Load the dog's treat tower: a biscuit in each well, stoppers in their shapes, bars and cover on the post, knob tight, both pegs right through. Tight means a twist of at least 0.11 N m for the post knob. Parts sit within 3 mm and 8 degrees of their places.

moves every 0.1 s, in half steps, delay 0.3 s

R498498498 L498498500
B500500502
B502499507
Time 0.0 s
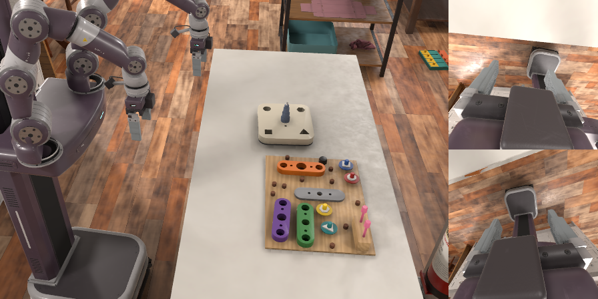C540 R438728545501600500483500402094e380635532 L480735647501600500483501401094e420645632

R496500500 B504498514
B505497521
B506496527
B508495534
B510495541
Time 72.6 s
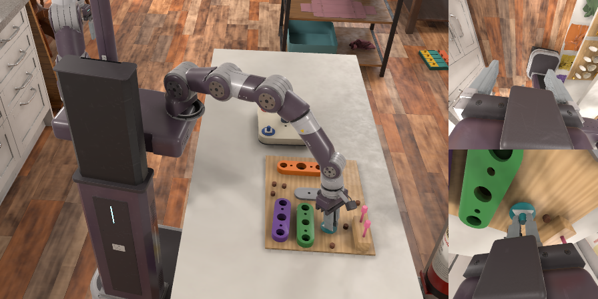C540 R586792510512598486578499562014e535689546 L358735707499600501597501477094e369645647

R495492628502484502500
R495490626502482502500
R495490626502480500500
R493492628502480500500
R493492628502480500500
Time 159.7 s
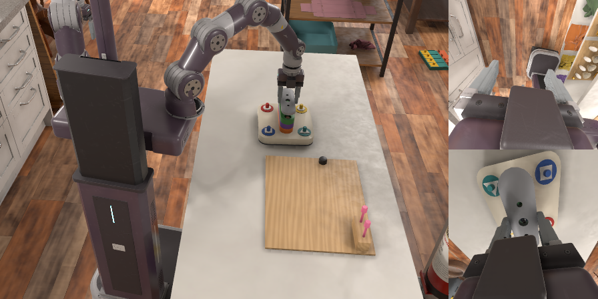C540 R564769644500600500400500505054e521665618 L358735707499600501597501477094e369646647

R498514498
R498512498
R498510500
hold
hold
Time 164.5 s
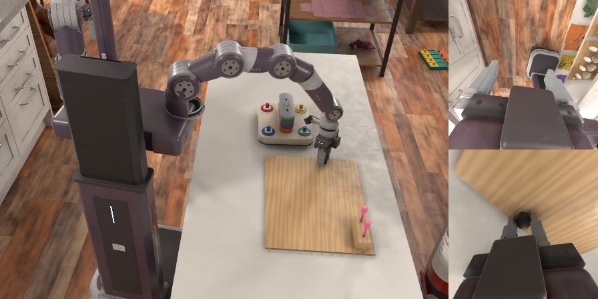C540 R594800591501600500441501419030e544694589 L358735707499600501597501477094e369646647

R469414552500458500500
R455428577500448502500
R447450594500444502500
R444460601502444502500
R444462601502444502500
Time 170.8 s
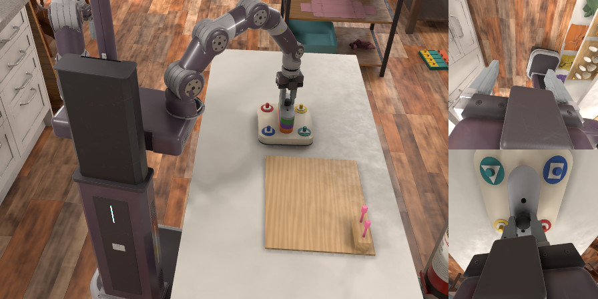C540 R564773647501600501400501504029e522668620 L358735708499600500597501477094e369646647

R496498497500558500500
R496498497500520500500
hold
hold
R494498497500500500510
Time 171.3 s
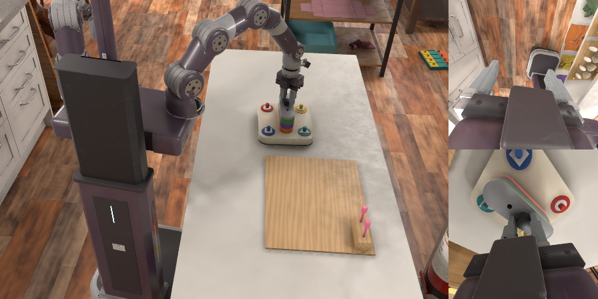C540 R564773647501600501423501563029e522668620 L358735707499600501597501477094e369646647

hold
R496498497
hold
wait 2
R498498500500492500500
R498498500500454500500
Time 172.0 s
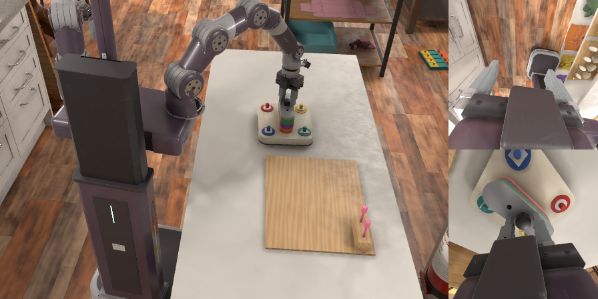C540 R564773647501600501423501564039e522668620 L358735707499600501597501477094e369646647

R498498498500416500500
R498498498500400500500
R498498498500396500500
R500498498500394500500
R500498498500394500500
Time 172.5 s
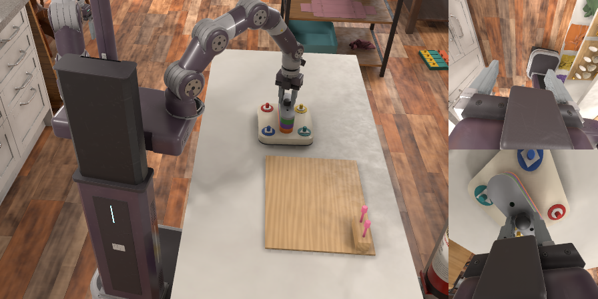C540 R564773647501600501403501525039e522668620 L358735707499600500597501477094e369646647

R498498500500396500500
R498498500500396500500
R498498498500396500500
R498498498500396500500
R498498498498394500500
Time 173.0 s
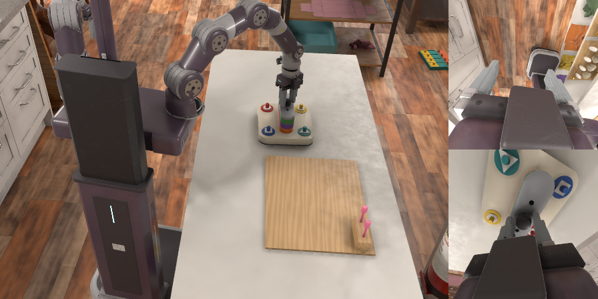C540 R564773647501600501421501439039e522668620 L358735707499600500597501477094e369646647

R498498498498396500500
R498498500500396502500
R498498498500396502500
R498498498500396500500
R498498498500396500500
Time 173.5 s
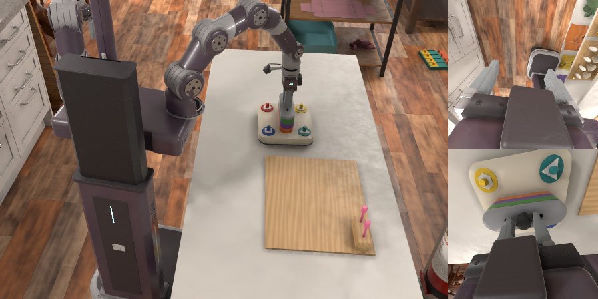C540 R564773647501600500519500402039e522668620 L358735707499600500597501477094e369646647

R498498498500396500500
R498498498500396500500
R498498500500396500500
R498498500500396500500
R498498498500396500500
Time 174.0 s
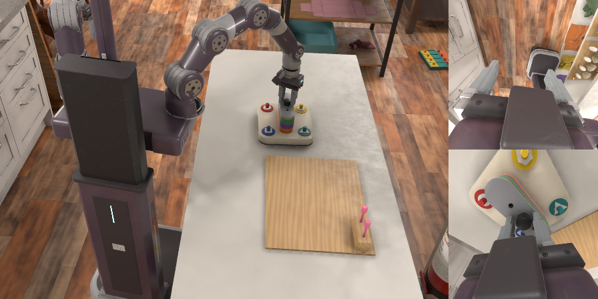C540 R564773647500600501589500454039e522669620 L358735707499600501597501477094e369646647

R498498498500394500500
R500498498500396498500
R500498498500396500500
R498498498500394500500
R498498500500402500500
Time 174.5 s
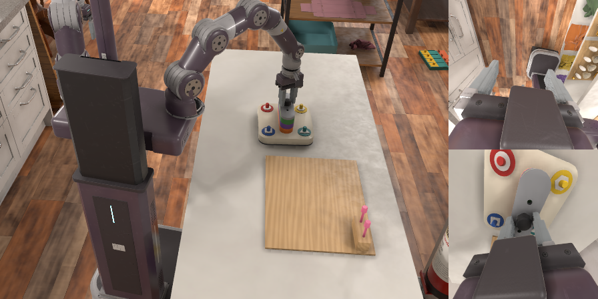C540 R564773647500600500581499559039e522669620 L358735707499600500597501477094e369646647

R498498500500440500500
hold
hold
R498498498502500500482
hold
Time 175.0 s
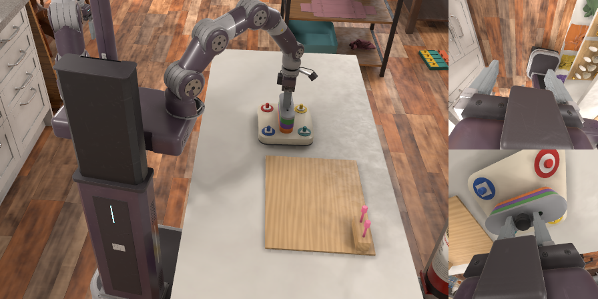C540 R564774647501600500516500599039e522669620 L358735707499600500597501477094e369646647

hold
hold
R500498500500508498500
R500498500500546498500
R500498500500584500500
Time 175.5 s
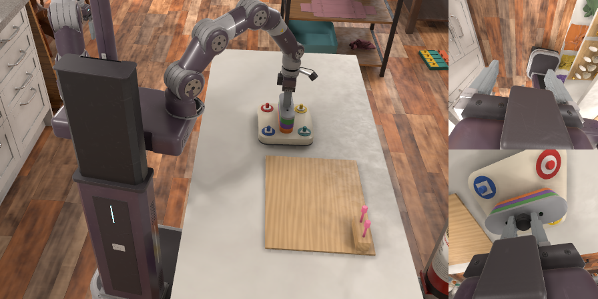C540 R564774647500600501516499599030e522669620 L358735707499600501597501477094e369646647

R500498500500600500500
R500498498500604500500
R498498498500604500500
R498498498500604498500
R498498498500604500500
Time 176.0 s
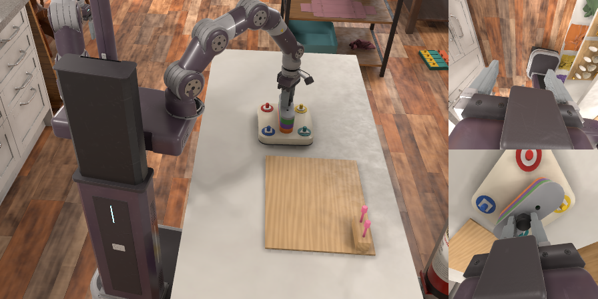C540 R564774647501600500564499576030e522669620 L358735707499600500597501477094e369646647

R498498498500604500500
R498498498500606500500
R496498497500604500500
R496498497500604500500
R496498497500604500500
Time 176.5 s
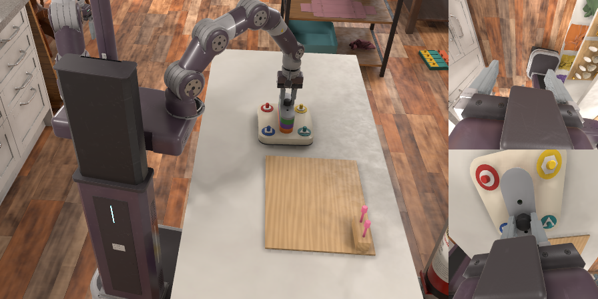C540 R564774647500600500597500476030e522669620 L358735707499600500597501477094e369646647

R496498497500604500500
R496498497500604500500
R496498499500604500500
R496498499500606500500
R496498499500604500500
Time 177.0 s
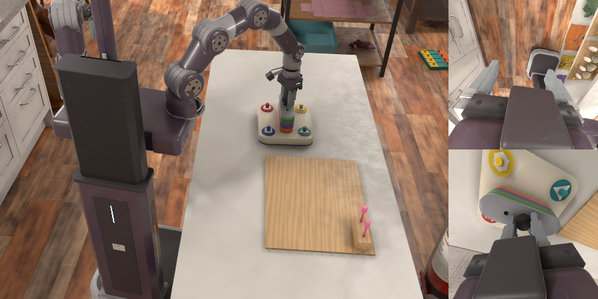C540 R565774647501600501532500405030e522669620 L358735707499600501597501477094e369646647

R496498499500604500500
R496498499500604500500
R496498501500604500500
R496498501500606500500
R496498501500604500500
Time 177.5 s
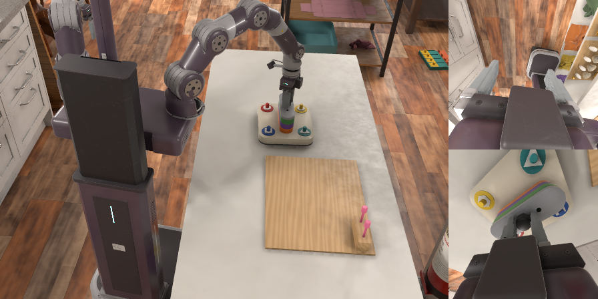C540 R564774647501600501445501416030e522669620 L358735707499600501597501477094e369646647

R496498501500604500500
R498498502500604500500
R498498502500604500500
R498498502500596498500
R498498502500560498500
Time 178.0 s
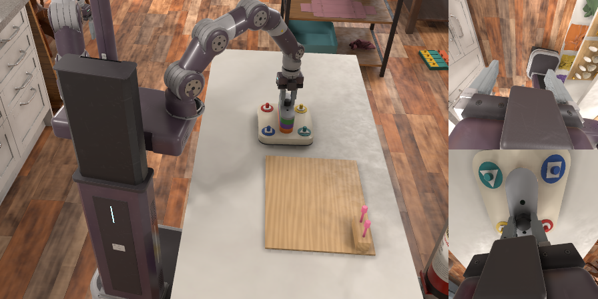C540 R564774647501600500401500511030e522669620 L358735707499600501597501477094e369646647

hold
hold
hold
R498498500500500500500
hold
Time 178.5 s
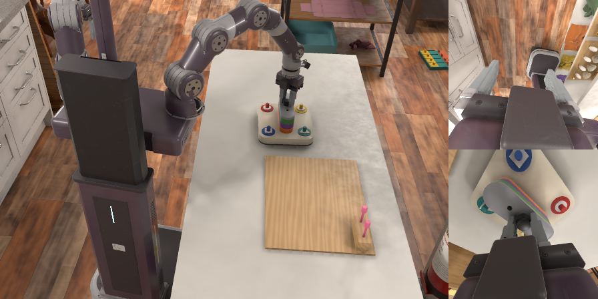C540 R564774647500600500422500563030e522669620 L358735707499600501597501477094e369646647

hold
hold
R498498498500500500500
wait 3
R498498500500500500510
R498498500500498500509
R500496500
hold
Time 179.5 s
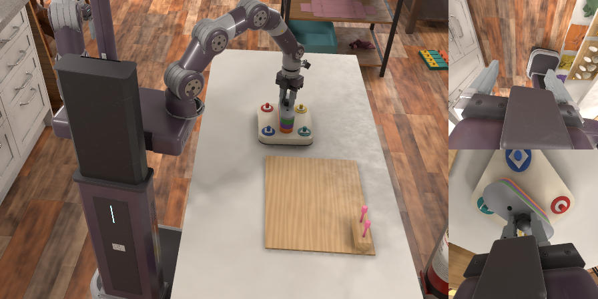C540 R564774647500600500423500564033e522669620 L358735707499600500597501477094e369646647

R498498498500490498500
R498498498500450498500
R498498500500412500500
R498498500500398500500
R500498498500396500500
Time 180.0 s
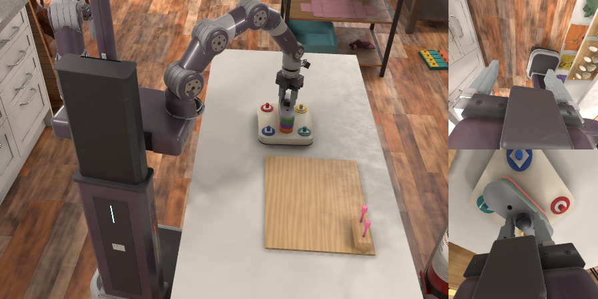C540 R564774647501600500417501556039e522669620 L358735707499600500597501477094e369646647

R500498498500396500500
R498498498500396502500
R498498498500396502500
R498498498500396500500
R498498500500396500500
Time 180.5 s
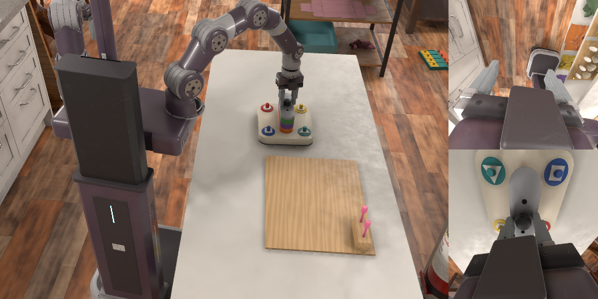C540 R564774647501600500407501462039e522669620 L358735707499600500597501477094e369646647

R498498500500396500500
R498498498500396500500
R498498498500396500500
R498498498500396500500
R498498498500394500500
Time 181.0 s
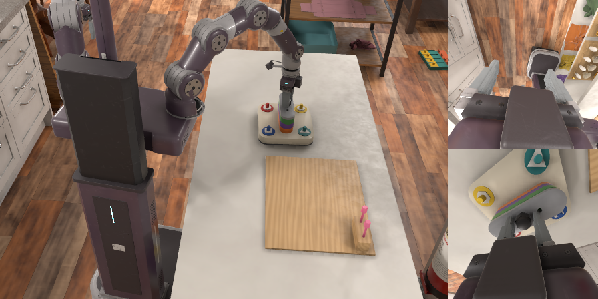C540 R564774647501600500482501402039e522669620 L358735707499600500597501477094e369646647

R500498498500394500500
R500498500500396500500
R498498500500396500500
R498498498498394500500
R498498498498396500500
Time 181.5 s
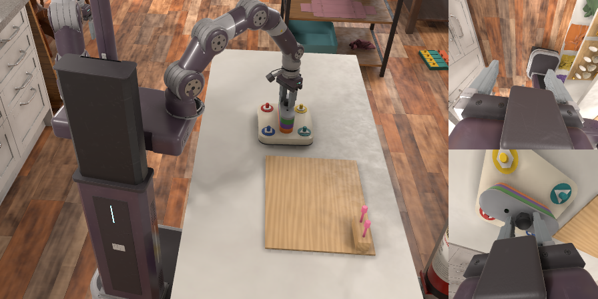C540 R564774647501600501573500432039e522669620 L358735707499600500597501477094e369646647

R498498498500398500500
R498498498500396500500
R498498498500396500500
R498498500500396500500
R498498500500394500500
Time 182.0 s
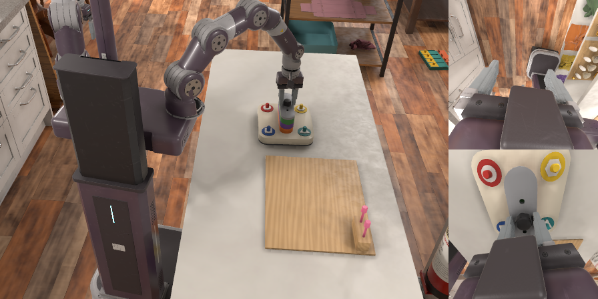C540 R564774647501600500597499525039e522669620 L358735707499600500597501477094e369646647

R498498498500394500500
R500498498500406500500
R500496498500444500500
hold
hold
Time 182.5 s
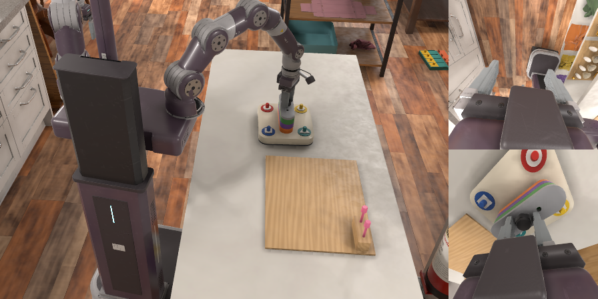C540 R564774647501600500531500595039e522669620 L358735707499600500597501477094e369646647

R498498500500500500482
hold
hold
hold
R498498498502512500500
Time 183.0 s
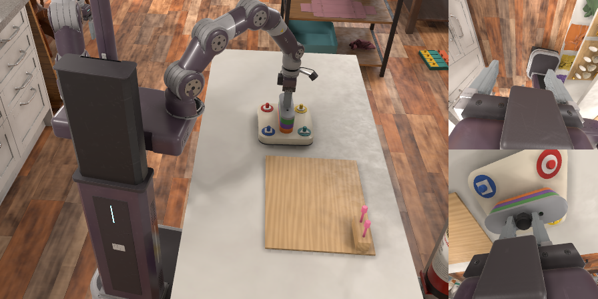C540 R564774647500600500515500599031e522669620 L358735707499600501597501477094e369646647

R498498498502550498500
R498500498500586498500
R498500498500602500500
R498500498502606500500
R498500498500606500500
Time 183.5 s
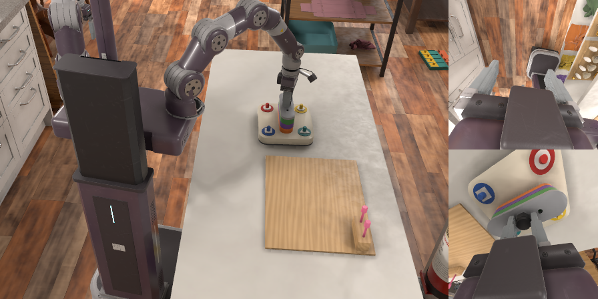C540 R564774647501600500540499592031e522669620 L358735708499600500597501477094e369646647

R498498498500604500500
R498498498500604500500
R498498498500604500500
R498498498500604498500
R498500498500606500500
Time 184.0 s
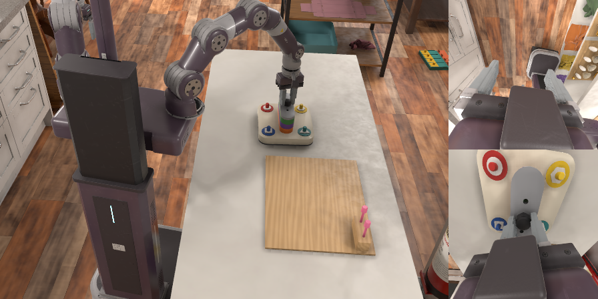C540 R564774647501600500599499515031e522669620 L358735708499600500597501477094e369646647

R498500498500606500500
R498500498500604498500
R498500498500604498500
R498500498500606500500
R498498498500604500500
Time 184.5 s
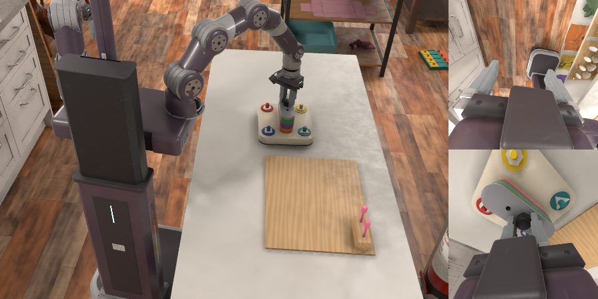C540 R564774647501600501558500419031e522669620 L358735707499600501597501477094e369646647

R498498498500604500500
R498498498500604500500
R498498498500604500500
R498498498500604500500
R498500498500604500500
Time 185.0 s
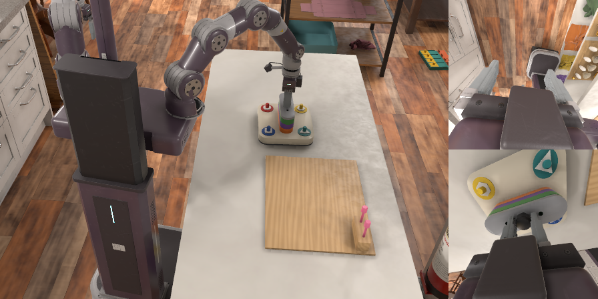C540 R564774647501600501462501408031e522669620 L358735707499600500597501477094e369646647

R498500500500604500500
R498500500500604500500
R498500500500606500500
R498500498500604500500
R498498498500604500500
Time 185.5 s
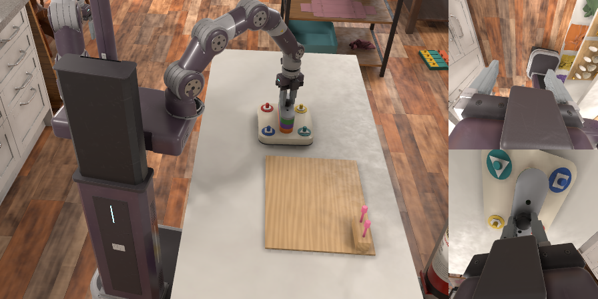C540 R564774647501600500402501483031e522669620 L358735707499600501597501477094e369646647

R498498498500594500500
R498498498500556500500
R498498498500518500500
hold
hold
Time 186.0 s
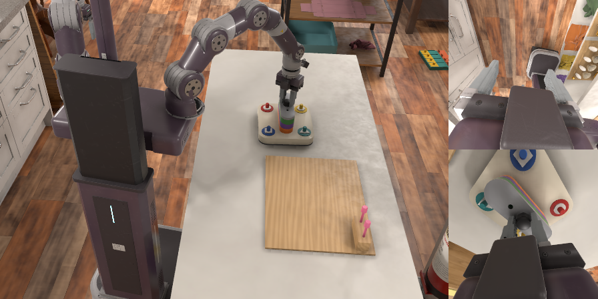C540 R564774647500600501421500562031e522669620 L358735708499600500597501477094e369646647

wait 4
R498498498500500500510
R498498498500500500508
hold
R498498498
R498498498500490500500
R498498500500450500500
